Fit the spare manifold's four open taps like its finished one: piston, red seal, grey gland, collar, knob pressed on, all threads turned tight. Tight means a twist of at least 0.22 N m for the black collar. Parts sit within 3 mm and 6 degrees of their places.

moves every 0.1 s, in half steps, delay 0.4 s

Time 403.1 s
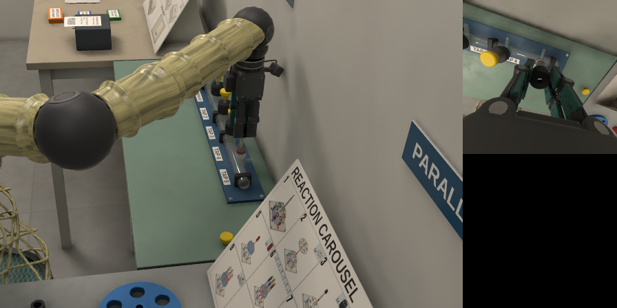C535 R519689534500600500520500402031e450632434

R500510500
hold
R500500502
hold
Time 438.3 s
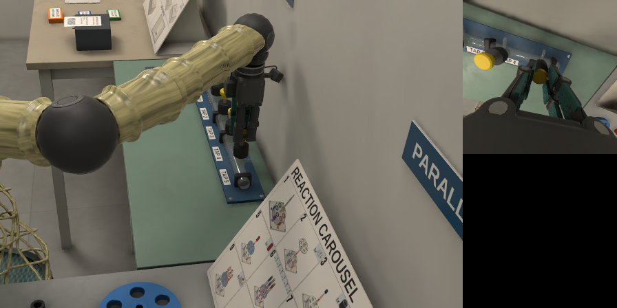C535 R519692534500600500520500402024e451633434

hold
hold
R500500500500500500518
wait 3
R500496502
R500486502
R498474501
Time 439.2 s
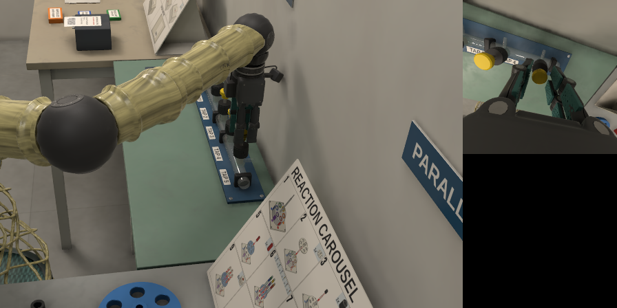C535 R519692534500600500520500402043e451633434

R490460498
R479450495500500500540e486482490
R457448491500500500540e479482478
R437454489500500500540e471480468
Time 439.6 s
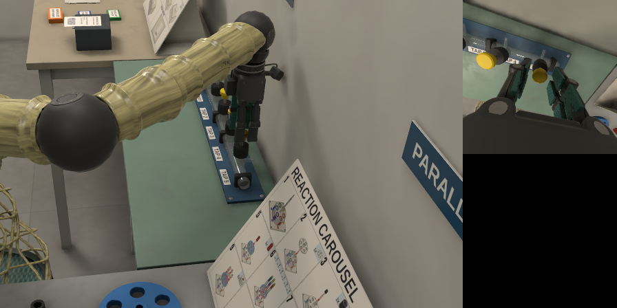C535 R519690534499600500520500402042e451632435

R424462483500500500540e464482460
R422472483500500500522e464488460
R430482485e469492466
R443490490e478496474
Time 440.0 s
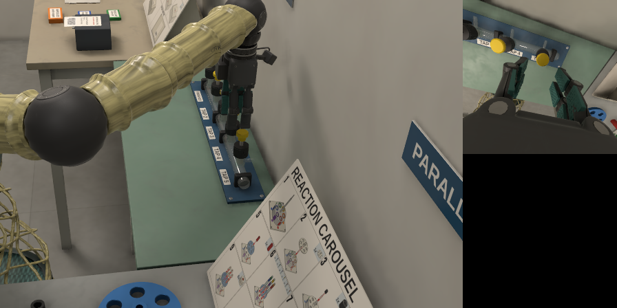C535 R512679533500600501520501402065e447628432

R460494494
R478500497
R492502498
R498500500
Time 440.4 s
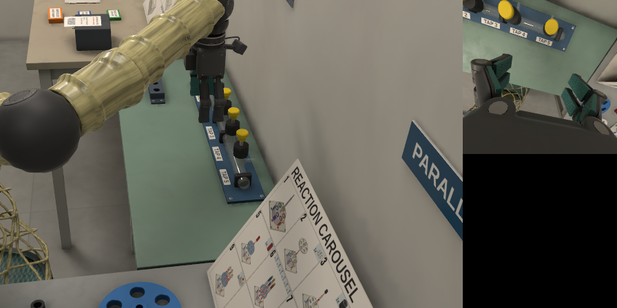C535 R496674529501600501520501402100e440625423

hold
hold
hold
hold
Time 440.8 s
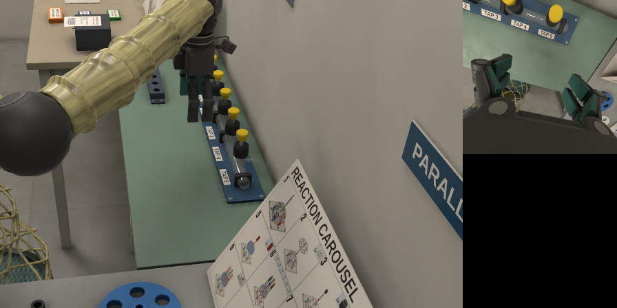C535 R492674528500600501520501402100e437625421

hold
hold
hold
hold
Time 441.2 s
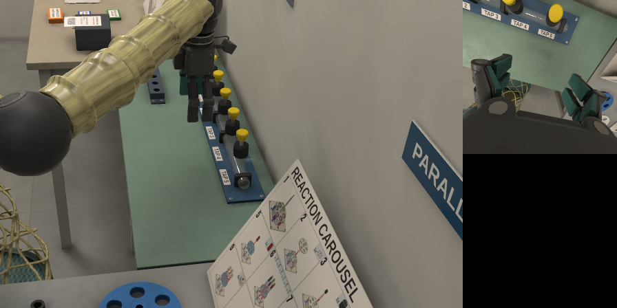C535 R492674528500600501520501402100e437625421

hold
hold
